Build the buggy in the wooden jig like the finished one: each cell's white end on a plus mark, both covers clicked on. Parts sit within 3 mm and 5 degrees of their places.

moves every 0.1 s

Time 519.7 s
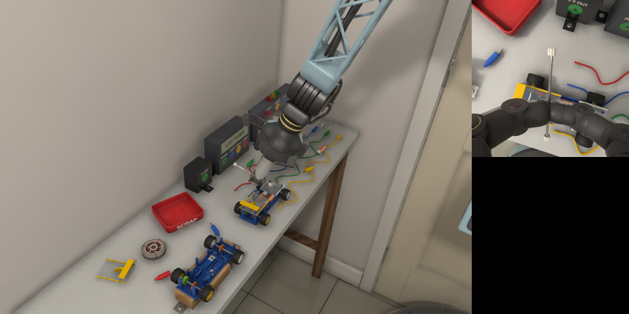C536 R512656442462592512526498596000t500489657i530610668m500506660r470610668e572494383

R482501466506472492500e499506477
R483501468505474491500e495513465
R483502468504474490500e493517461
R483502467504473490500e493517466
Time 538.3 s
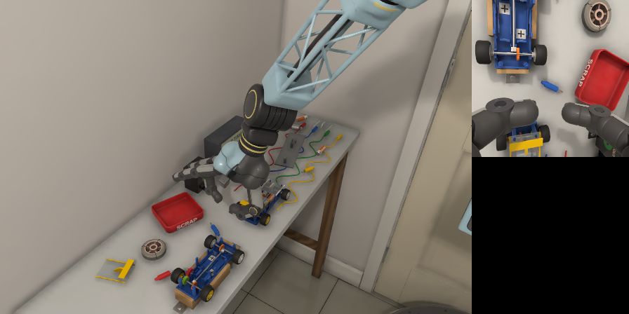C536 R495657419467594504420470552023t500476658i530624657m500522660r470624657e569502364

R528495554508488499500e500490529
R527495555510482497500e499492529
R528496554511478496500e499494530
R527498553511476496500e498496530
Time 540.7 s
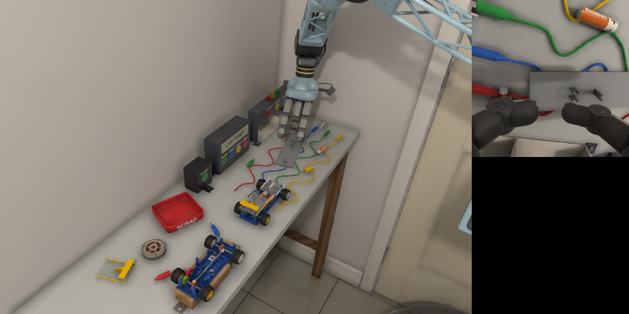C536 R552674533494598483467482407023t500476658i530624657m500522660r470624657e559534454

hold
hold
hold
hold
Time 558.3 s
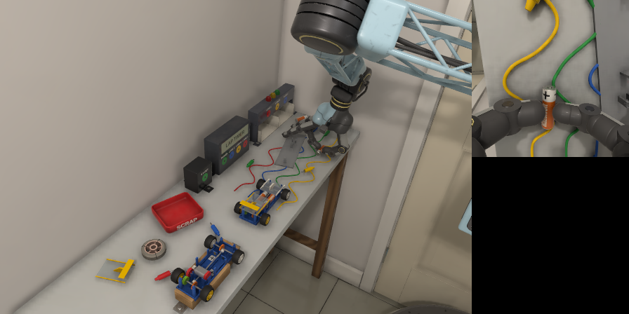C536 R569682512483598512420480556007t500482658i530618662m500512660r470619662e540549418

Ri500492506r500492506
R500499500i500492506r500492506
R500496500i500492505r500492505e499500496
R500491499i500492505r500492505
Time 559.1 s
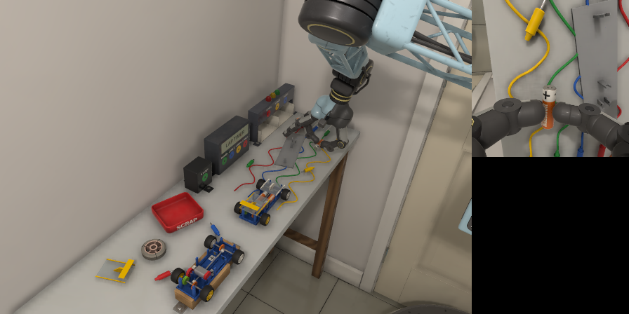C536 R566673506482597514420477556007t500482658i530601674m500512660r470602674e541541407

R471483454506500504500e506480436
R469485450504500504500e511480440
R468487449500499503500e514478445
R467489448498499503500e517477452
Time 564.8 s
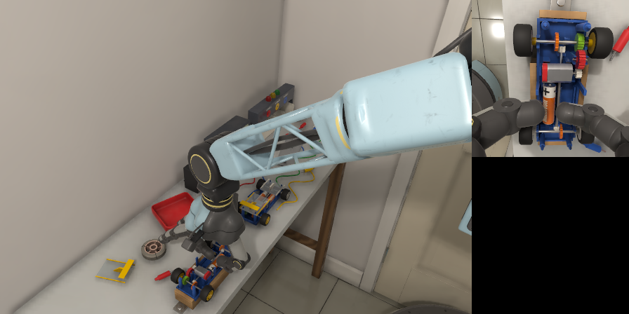C536 R489672389495600503418494557011t500482658i530623658m500516660r470622659e566537326

Ri500501499r500502498
Rt500502500i500501499m500498500r500501499
Rt500505500m500495500
Rm500495500
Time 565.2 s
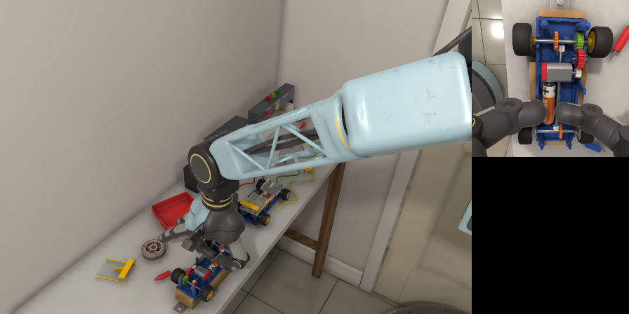C536 R489672389495600503418494557006t500484658i530624657m500513660r470625657e566537326

Rt500505500m500495500
Rt500504500m500495500
Rt500504500m500495500
R501501500t500500499m500499499
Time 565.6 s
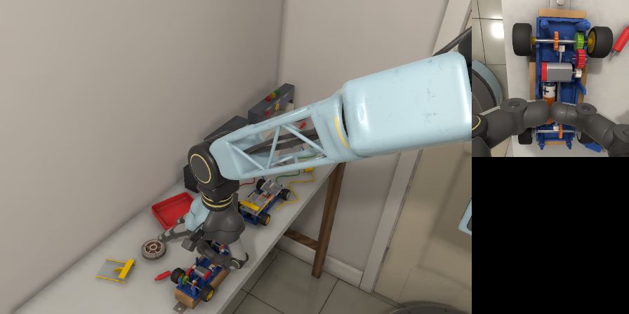C536 R489672389495600503418494557000t500488659i530624657m500509661r470625657e566537326

R501503500t500505497i500497503m500491495r500497503
R500505501t500502498i500493506m500495497r500493506
R500507501t500502499i500493506m500496498r500493506
R500508500t500504498i500492506m500492496r500492506
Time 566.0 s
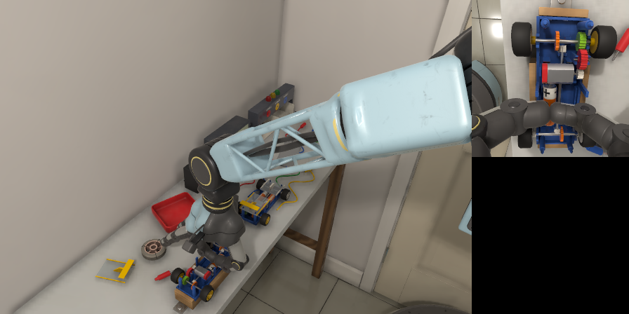C536 R489673389495600503418494557000t500489657i530619661m500508659r470620661e565538326

R500510500t500511494i500493506m500482489r500492506
R500510500t500517489i500492506m500473480r500492506e497508499
R499509501t500518489i500492505m500472480r500492505e497508499
R499508501i500496503m500473481r500492505e497507500
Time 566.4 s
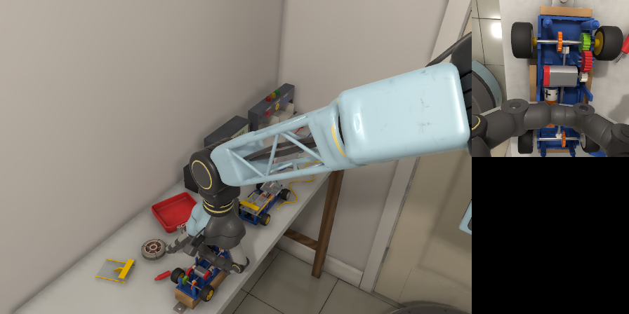C536 R490675389495600503418494557000t500490655i530607671m500506657r470609669e565540326

Ri500500499r500492505
Ri500503498m500474483r500492505
R499502500r500492505
R500497500i500495503r500494503
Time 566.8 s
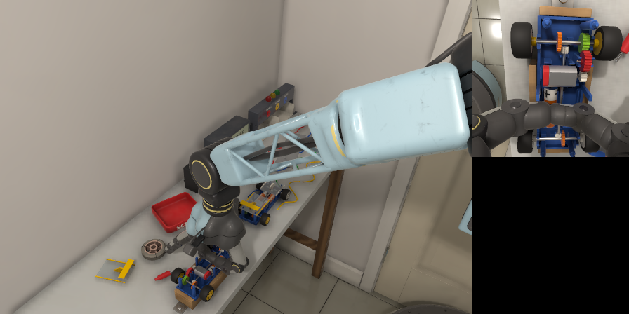C536 R490675389495600503418495557000t500490655i530609670m500506657r470600674e565540326

R500493500i500496503
R500491501i500497502m500473481
R500493501i500498501r500497501
Ri500502499r500497501
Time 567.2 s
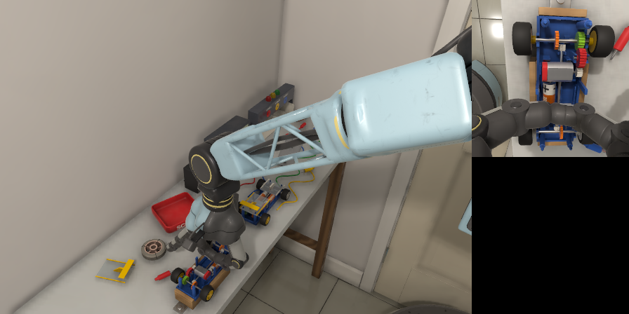C536 R489672389495600503418494557000t500491656i530602674m500507658r470596676e565537326

hold
R500500500
R500499500t500516491i500505496m500474482
R500495500t500500505i500505496m500490500r500508496
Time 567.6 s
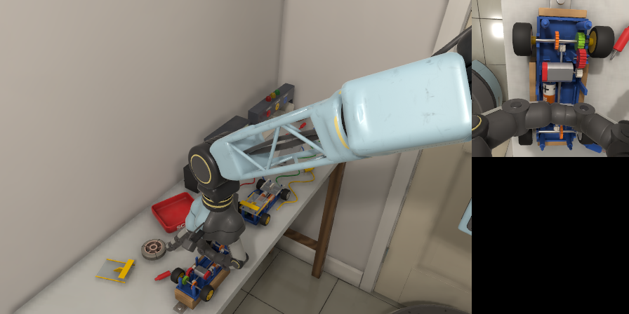C536 R489672389495600503418494557000t500491656i530605672m500507658r470595676e566537326

R500489500t500462521i500510493m500533521r500520489
R502481503t500438521i500519485m500569519r500520488e506490499
R504475508500500502500t500443514i500518486m500569513r500516490e508483501
R509473521499500506500t500454502i500512490m500548501r500515489e509471509
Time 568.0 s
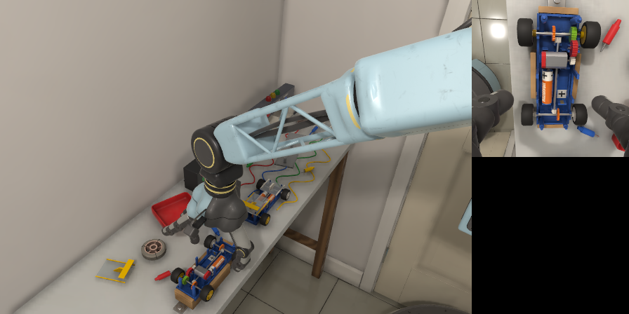C536 R490663392493600503418492557106t500438679i530617664m500568680r470616664e568532326

R515475533499500511500t500474497e509463518
R519480540500500514500i500507494e509460525
R520485542501500515500i500507494e507462530
R521489544502500512500t500499499i500504497e502471530
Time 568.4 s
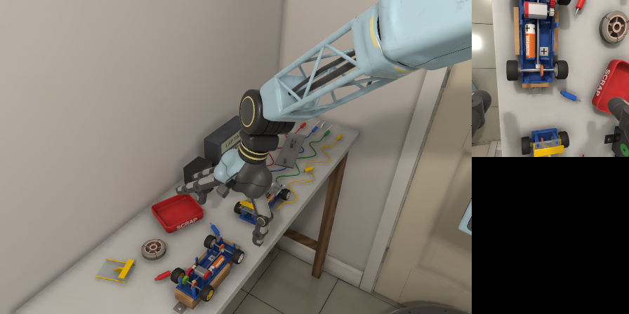C536 R497656406475597502421478556136t500419676i530621660m500578678r470624657e572516336

R521491547503500507500i500504497m500499500e498482527
R520493546503499503500e494491523
R519495546504497500500e491497521
R519496547505494499500e489499520
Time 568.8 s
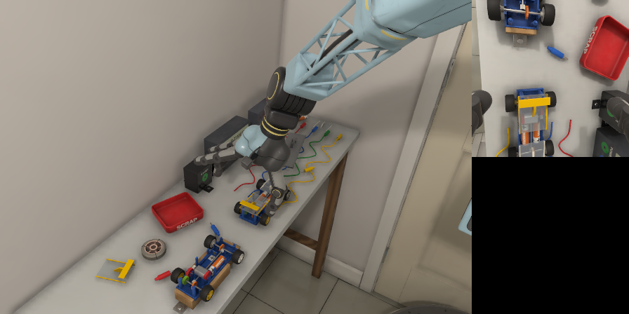C536 R507652429468595507420469552134t500420676i530624658m500578678r470625657e570510347

R520497547506491498500e488501521
R520498547508487497500e487503521
R520498547509484497500m500501500e487505522
R520500546508483496500e486506523
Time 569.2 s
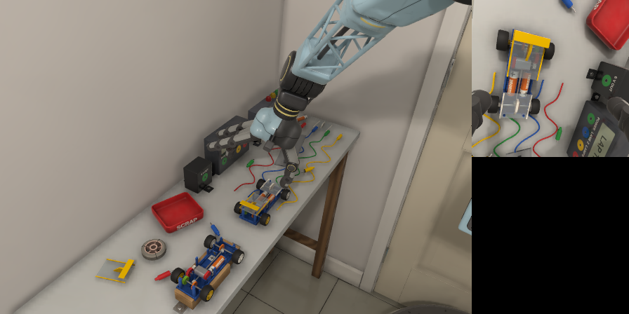C536 R515652450470595511410468531135t500420676i530624658m500578678r470625657e564511357

R520500546508482496500e486507525
R519501547509482496500e485509525
R520502547509482496500e485510526
R519502547509482496500e485511527
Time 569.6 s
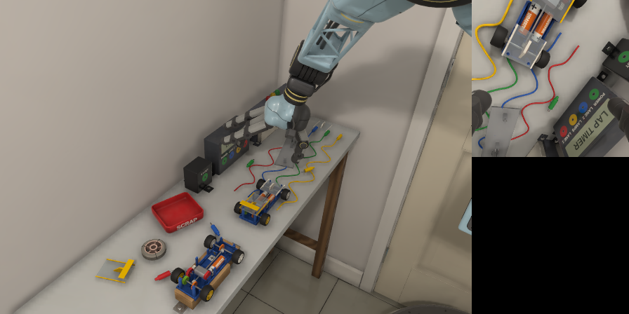C536 R524652470472595515404471500136t500420676i530624658m500578678r470625657e558515369

R519502547508482495500e486512528
R520503546508483495500e487512530
R520504547508483495500e487514531
R520504547508482495500e487516532
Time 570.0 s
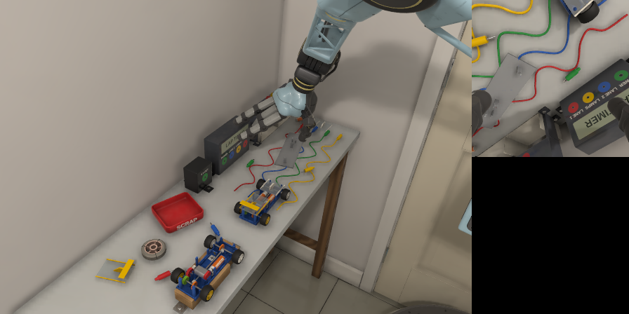C536 R531653489474595519405479475136t500420676i530624658m500578678r470625657e552520382

R519505546508482495500e488517533
R519506546507482494500e489517534
R520506547507482494500e490518535
R520507547507482494500e491519535
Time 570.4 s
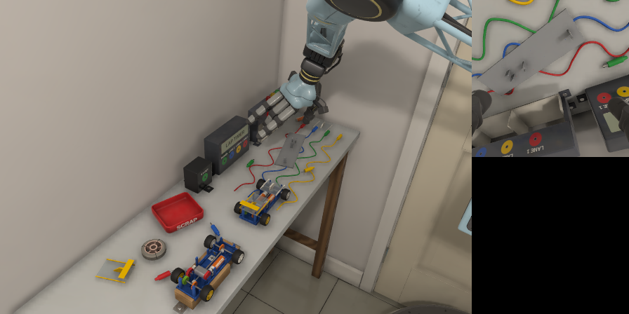C536 R541656512477595522417493445136t500420676i530624658m500578678r470625657e547528397

R519507546507482495500e493519537
R519509546505482496500e496518543
R519509545502483497500e500516549
R515507533500489498500
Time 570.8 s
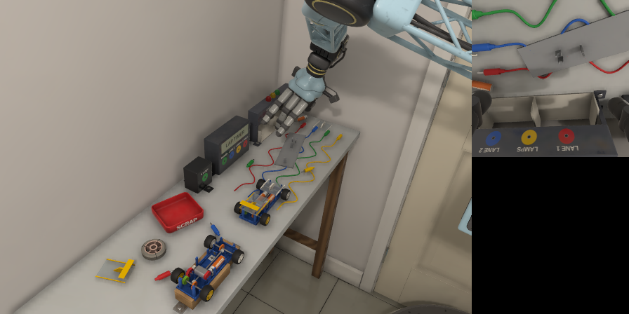C536 R549660531477595521434501425136t500420676i530624658m500578678r470625657e545535416

R508504518499495500500
R504502509499497500500
R504502509499497500500
R505504511499498501500e497514510
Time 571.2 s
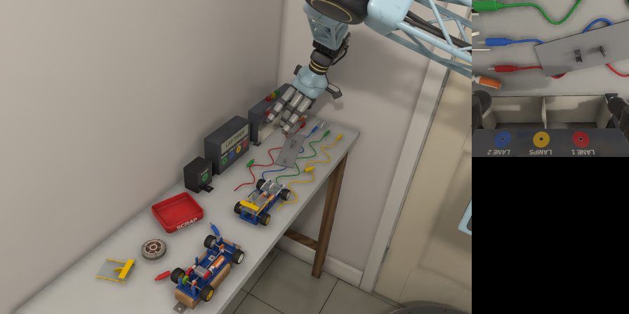C536 R551661536476595518438499422136t500420676i530624658m500578678r470625657e546537425

R505504511499498501500e488535503
R504503510499498500500e482552496
R504502510499497500500e483557495
R503502510499497501500e488556500
